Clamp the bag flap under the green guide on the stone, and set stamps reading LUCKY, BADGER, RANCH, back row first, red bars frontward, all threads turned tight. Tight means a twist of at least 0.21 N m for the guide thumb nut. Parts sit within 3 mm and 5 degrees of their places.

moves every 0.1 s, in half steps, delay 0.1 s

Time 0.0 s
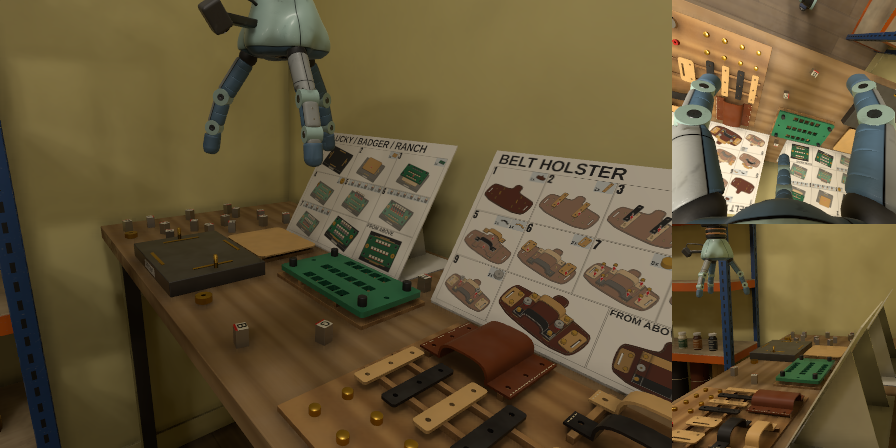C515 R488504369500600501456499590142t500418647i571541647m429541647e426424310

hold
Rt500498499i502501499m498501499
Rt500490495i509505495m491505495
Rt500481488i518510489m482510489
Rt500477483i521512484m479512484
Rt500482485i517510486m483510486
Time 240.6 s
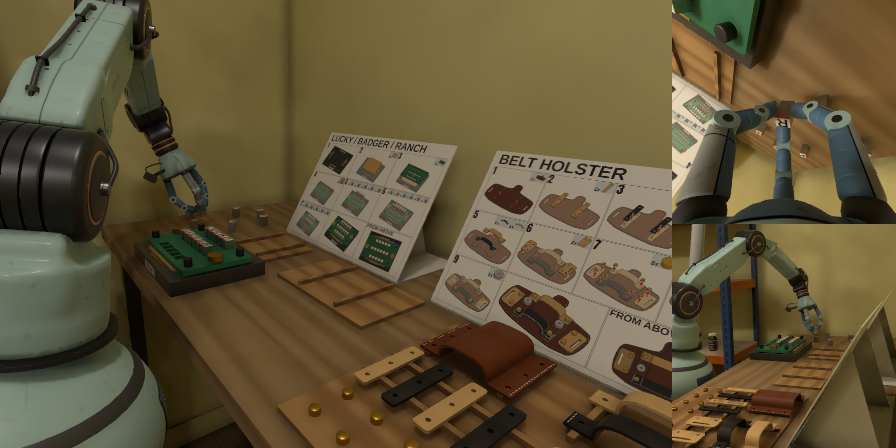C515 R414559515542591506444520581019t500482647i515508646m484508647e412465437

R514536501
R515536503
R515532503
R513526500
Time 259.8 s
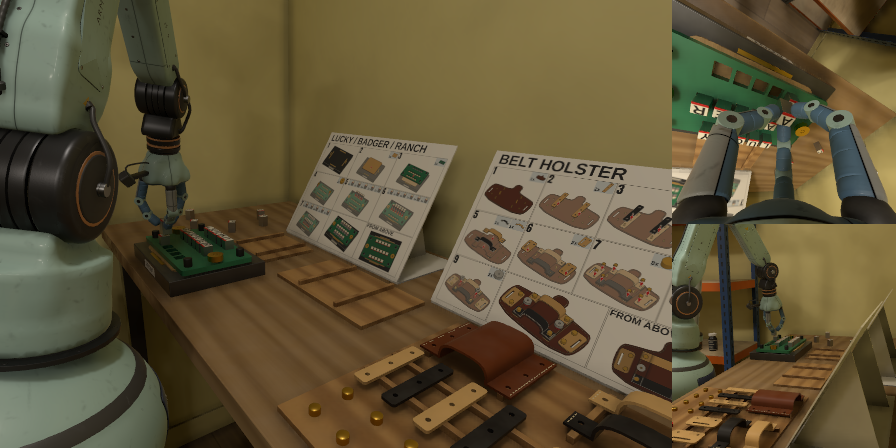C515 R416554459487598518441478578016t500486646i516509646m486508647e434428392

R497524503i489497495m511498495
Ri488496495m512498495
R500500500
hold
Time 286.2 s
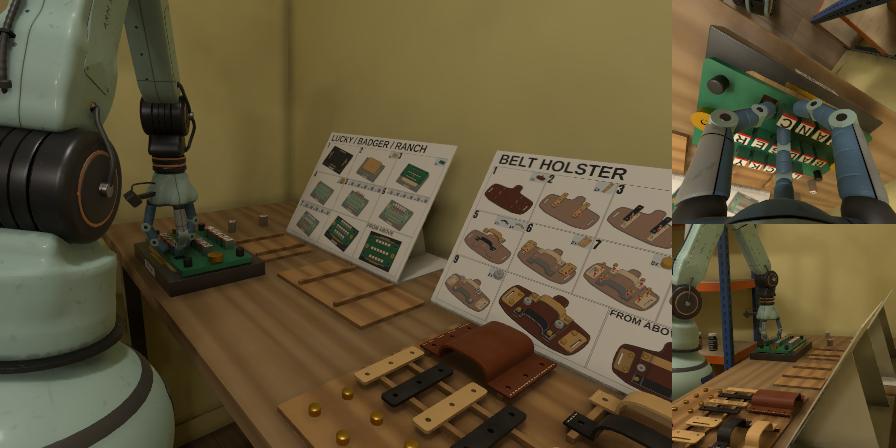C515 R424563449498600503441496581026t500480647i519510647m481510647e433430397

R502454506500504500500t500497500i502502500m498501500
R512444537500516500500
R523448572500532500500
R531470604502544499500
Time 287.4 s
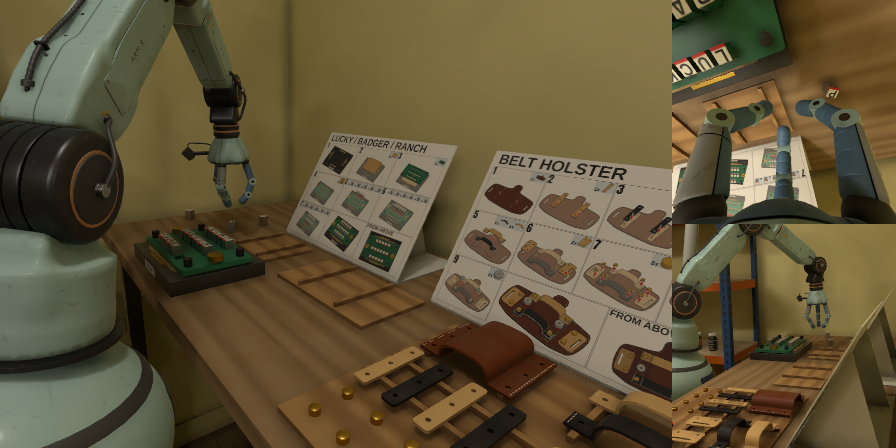C515 R440550505503600505522495597031t500477647i521512647m480511647e437449425

R534504620506552498500
R530516602506544498500
R525528581504532499500
R520534562504526499500
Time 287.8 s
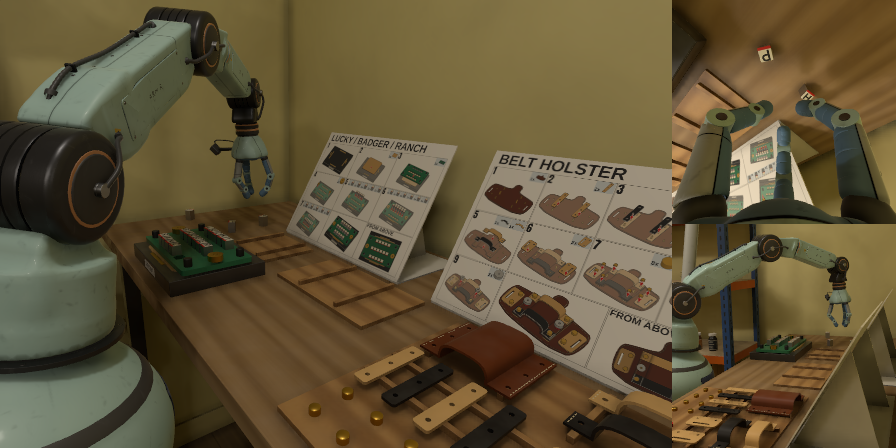C515 R448551531506600506557492582031t500477647i521512647m480511647e438474442

R511542535
R505542512
R503524503
hold
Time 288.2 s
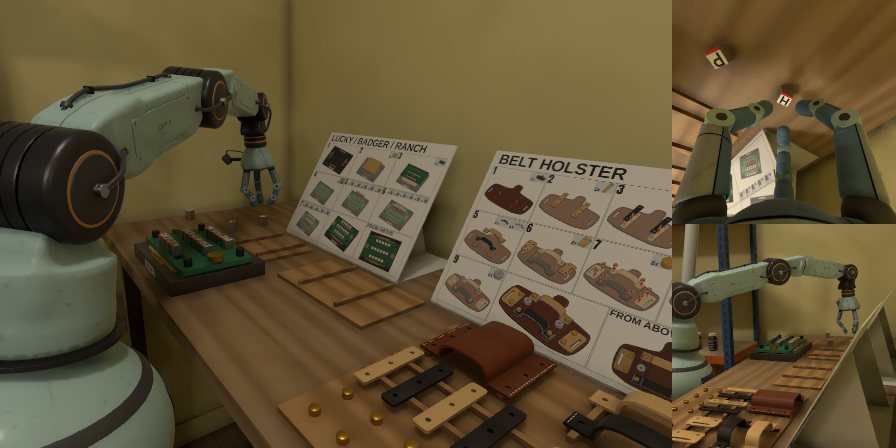C515 R451559539507600506566491575031t500477647i521512647m480511647e438493449

hold
R498500501500502500500
hold
hold
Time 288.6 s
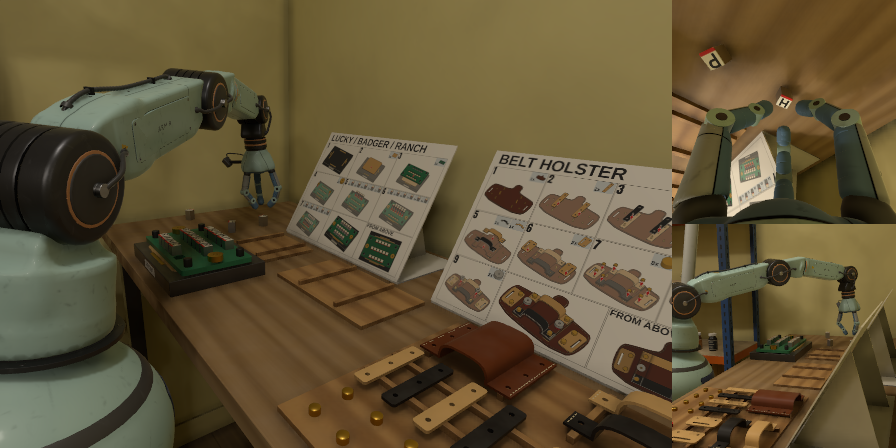C515 R451560540507600507567491574031t500477647i521512647m480511647e438493449

R500520500501498502500
R501540502t500505500i496497500m505497500
R500546503500498500500
R500542503500498500500t500505500i496497500m505497500
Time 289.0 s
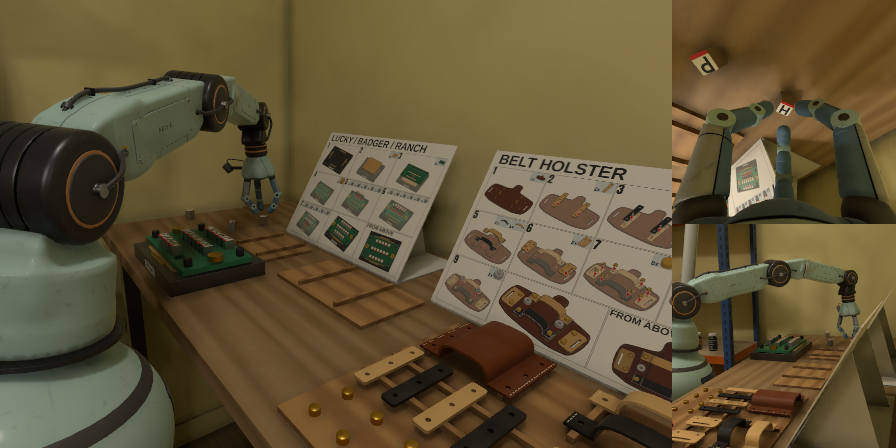C515 R451566540506600507566491575027t500479647i519511647m481510647e438494450

R500524503t500505500i495498500m505497500
Rt500505500i495498500m501500500
Rt500505500i500501500
Rt500505500
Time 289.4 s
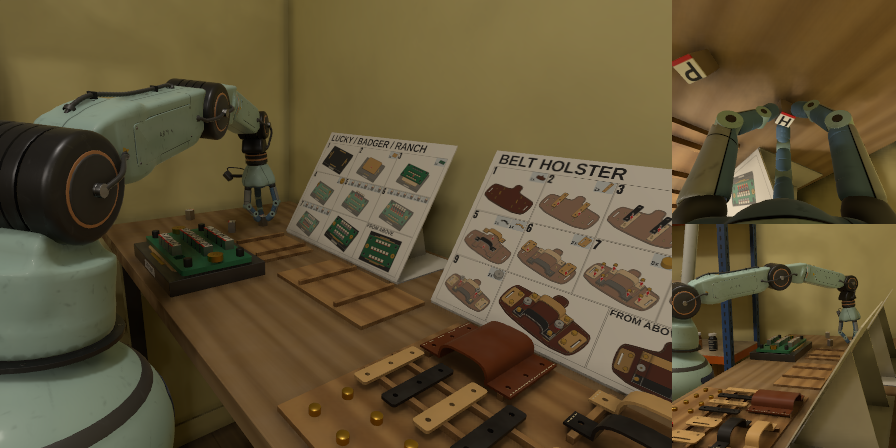C515 R451570540506600507565491575019t500485647i516509647m484508648e438498450

Rt500502498i494497497m507497497
Rt500504497i489493495m512493495
R502498499i488493495
R499480498t500504498i490496496m510495496
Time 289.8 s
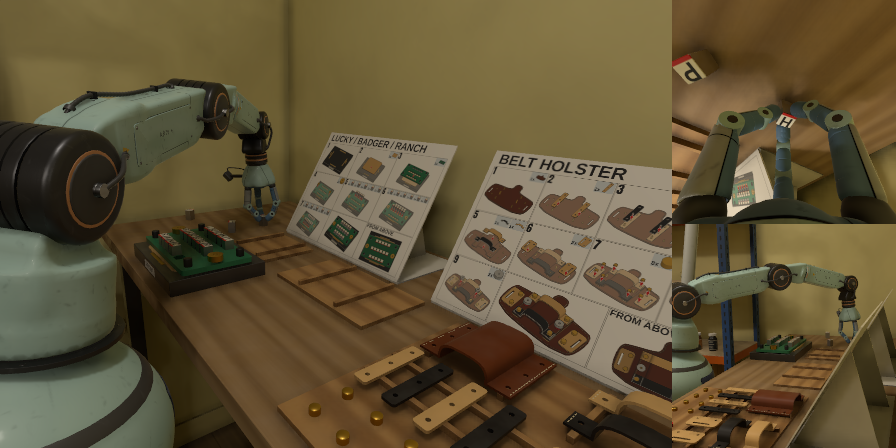C515 R451570540506600507565491575015t500487646i516507647m485507647e438498450

R496456495500498500500m510497496
R493426485500494500500
R490408469500490500500
R484426443498478501500t500505498i490497496m511497495
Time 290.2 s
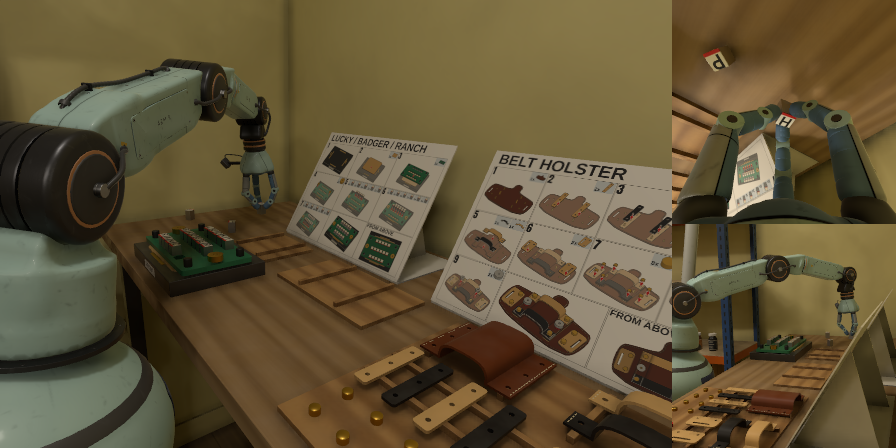C515 R450558538506600508563490577015t500487646i515507647m485507647e438489448

R479456418498468501500
R475476401497460500500
R473490385496454501500t500505497i488496494m512496494
R472500378496450501500t500506497i487496494m513495494
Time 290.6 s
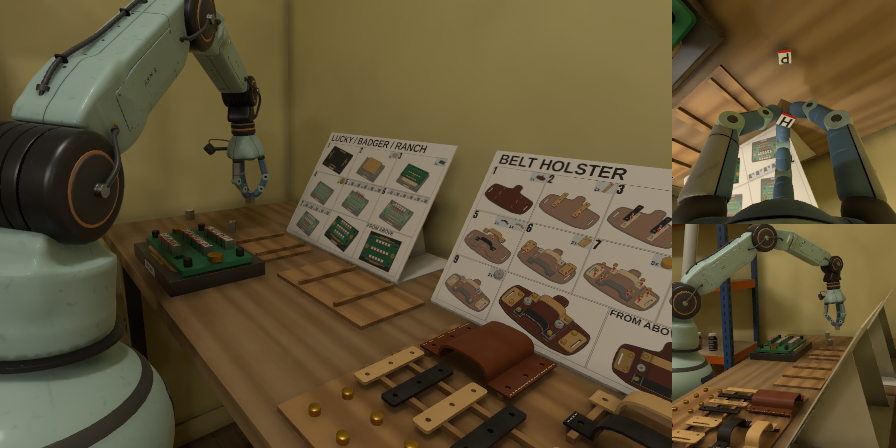C515 R445549519504600509541491591015t500487646i516508647m485507647e438461435

R472502375496450501500i486496494
R471502374497450503500m514495493
R472502375497450503500m514496493
R472502375496448501500
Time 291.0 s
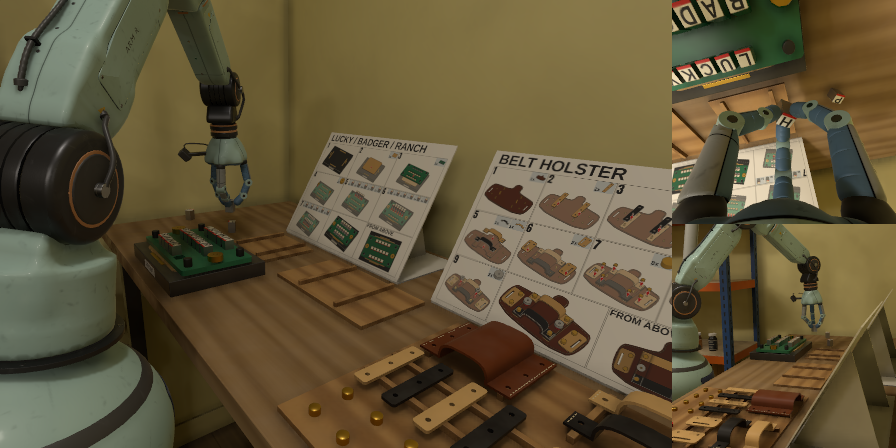C515 R439549492500600509504491600015t500487646i515508647m485507647e437442416

R472502375497448500500
R471502376498450501500
R472500378498450501500
R476502393498454501500
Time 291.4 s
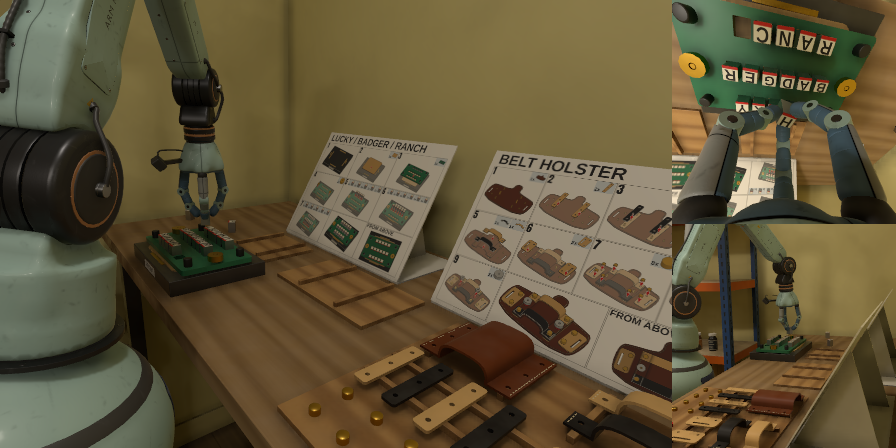C515 R432550464497600509466491593015t500487646i515508647m485507647e436430398

R480508413498464501500
R484516433498472501500
R487524453498480501500
R490532472498488501500t500504498i488497494m512497494
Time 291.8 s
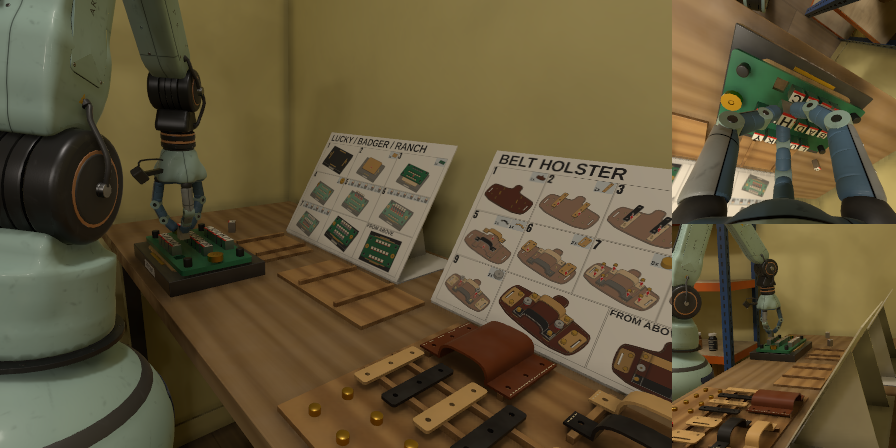C515 R428552446495600508443490582015t500487646i515508647m485507647e435425384

R494538489t500502499i490498496m511498496
R497532500i489497495
Rm512497495
hold
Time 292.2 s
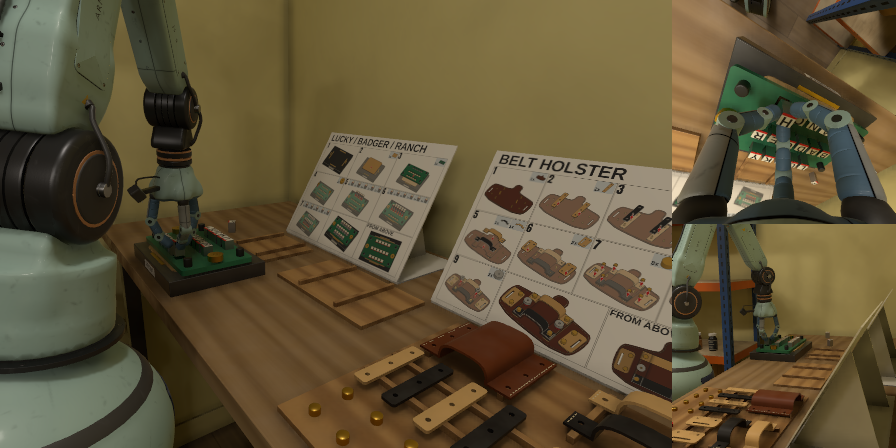C515 R427559444494600507440491580015t500487646i515508647m485508647e435427389

hold
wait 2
Ri488497495
hold
R502502499504500502500
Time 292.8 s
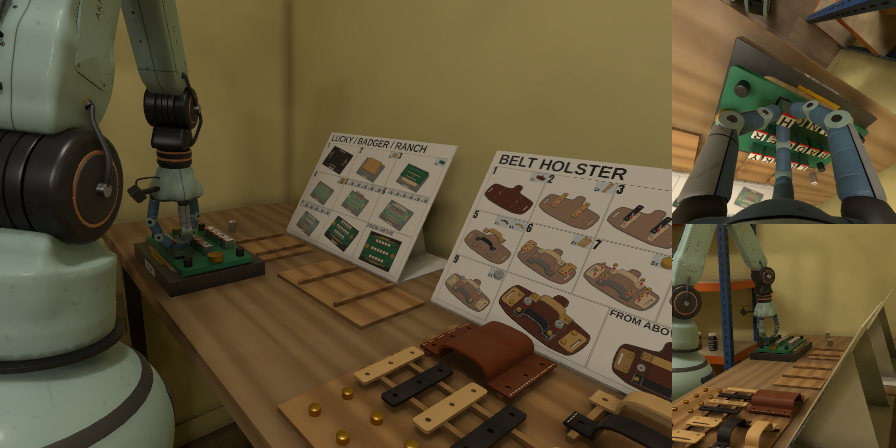C515 R427559444494600507440490580015t500487646i515508647m485507647e435427389

R503504497508500504500
R503508497
R502512499
R500514500
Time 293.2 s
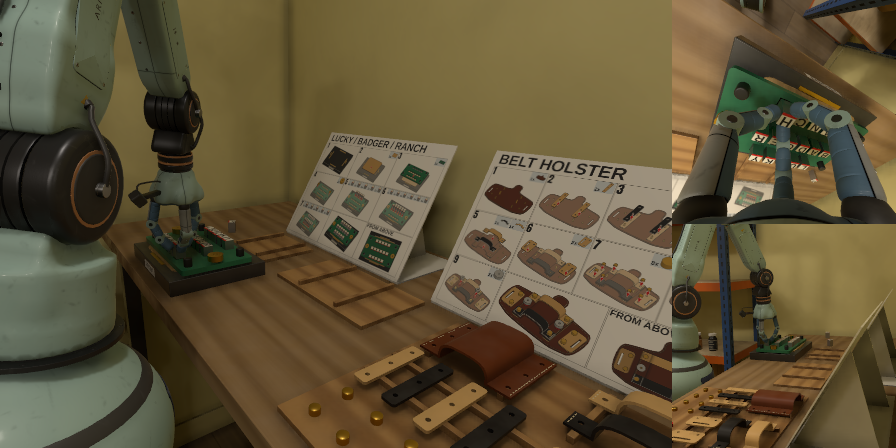C515 R427560444492599511440487579015t500487646i515508647m485507647e436427388

R500514500m513497494
R500508500
R500502500
Ri488498495m512498495
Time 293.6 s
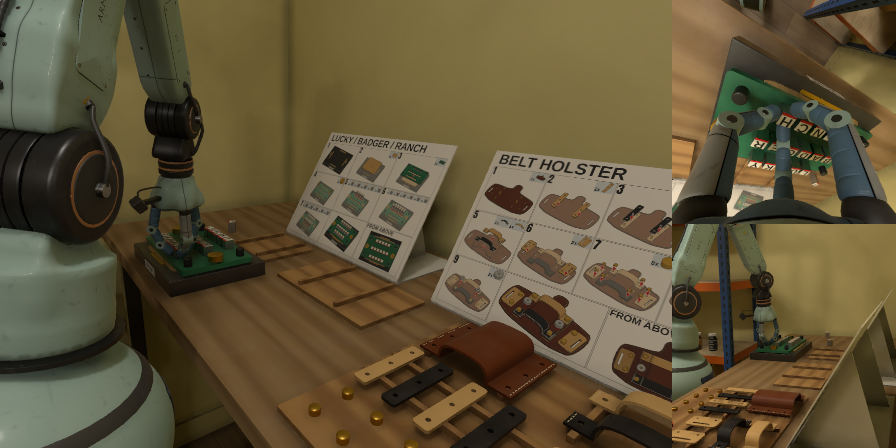C515 R427562444492599511440487579015t500487646i515508647m485507647e436427391

hold
Rt500502499
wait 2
Rt500501500i494499498m506499498
Rt500501500i499500500m501500500
R500502500t500498500i502501500m498501500
Rt500496500i503502500m497502500
Rt500495500i503502500m497502500
hold
Rt500497500i500501500m499501500
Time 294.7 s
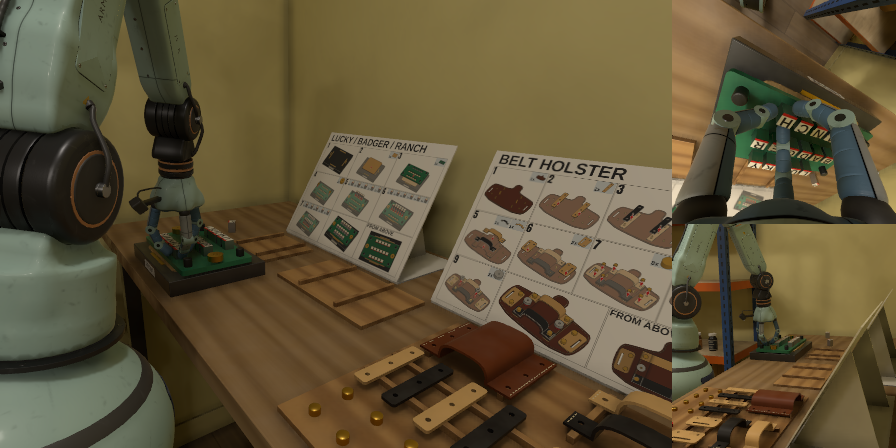C515 R427563444492599511440487579023t500483646i519510647m482509647e436428391

Rt500498500
Rt500498500
hold
Rt500499501
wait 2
R502476499
R505450496500496500500t500495500i504502500m496503500
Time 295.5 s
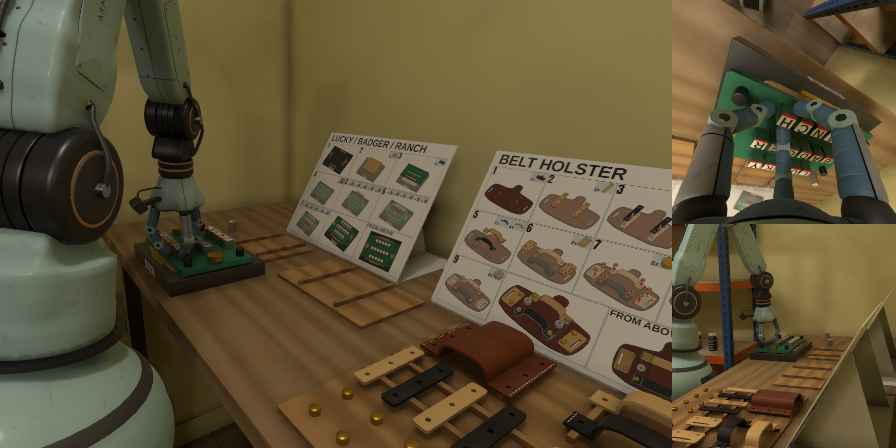C515 R427563444492599511440487579026t500479647i519511647m481510647e436428391

R507428496496480495500t500483500i514508500m486509500
R508412501494462492500t500472500i524514500m476515500
R509404505491448489500t500467499i530517499m471518499
R509406505490442488500t500476499i522513499m478513499
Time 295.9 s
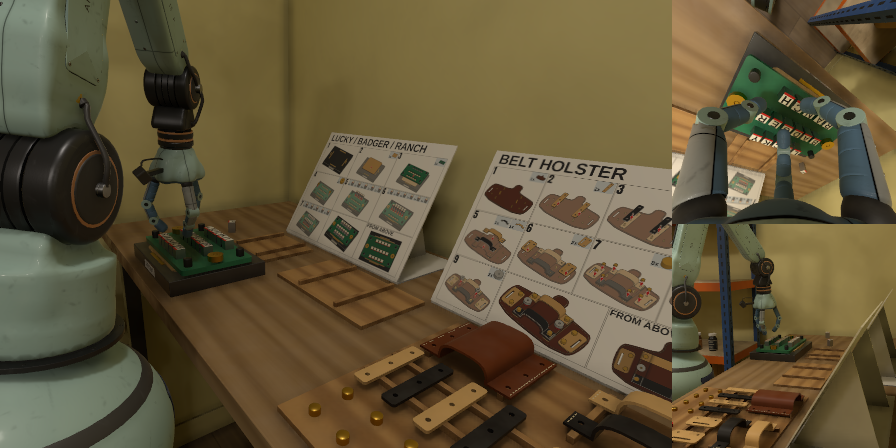C515 R429550443494599509432489573044t500469647i526515647m474514647e435424378

R507426505491452492500
R504452505493468495500
R503478503496484498500i502501500
hold
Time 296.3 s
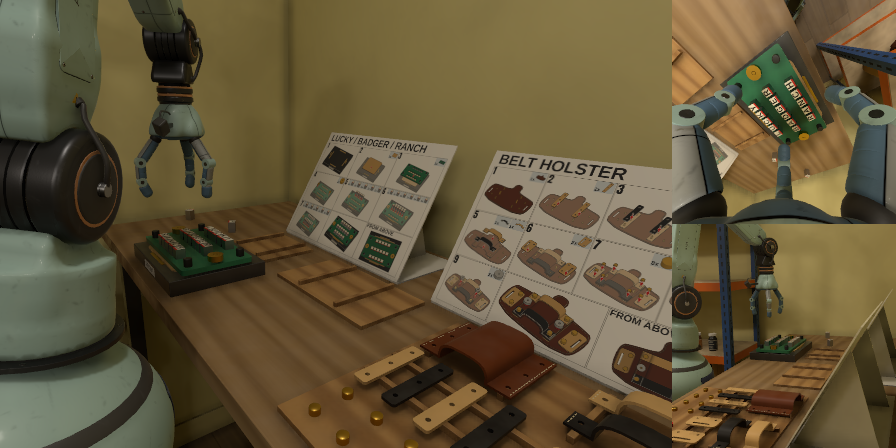C515 R430531444499600501409499541102t500440646i551529647m449530647e435422371

hold
hold
hold
hold
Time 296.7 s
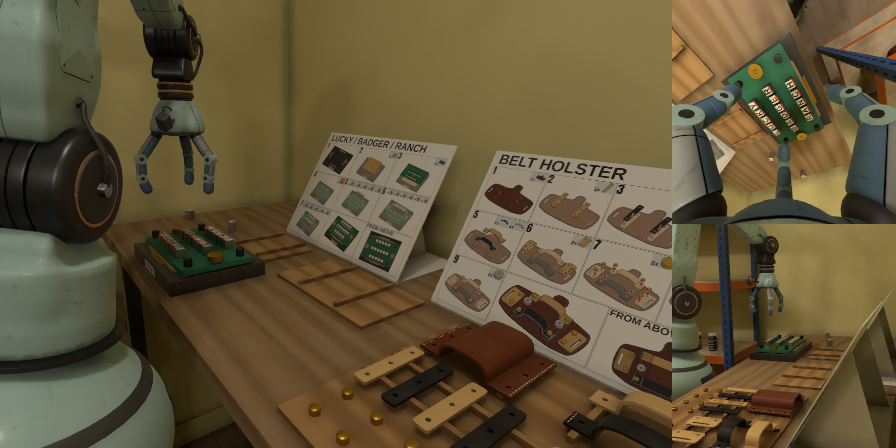C515 R431531444499600500408499539104t500440646i552530647m448530647e435422371

hold
hold
hold
hold
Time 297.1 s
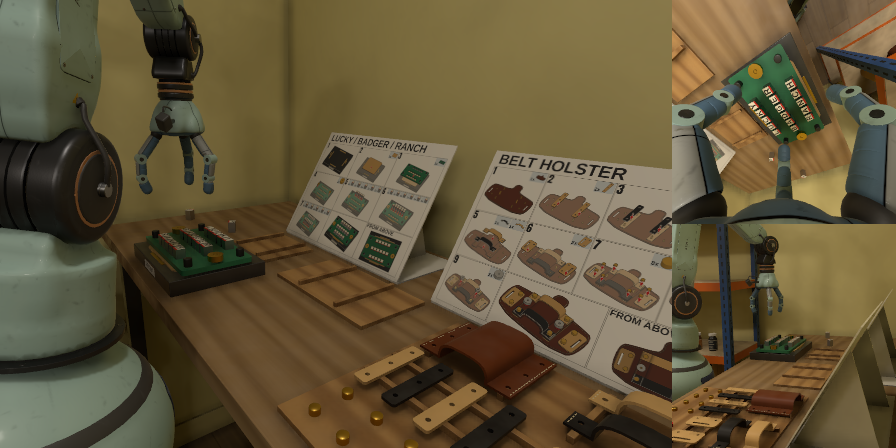C515 R431531444499600500408499539104t500440646i552530647m448530647e435422371

hold
hold
hold
hold
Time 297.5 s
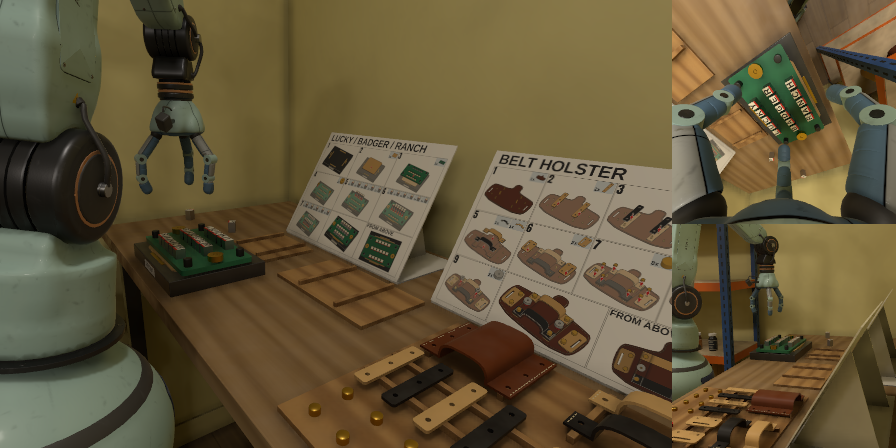C515 R431531444499600500408499539104t500440646i552530647m448530647e435422371

done
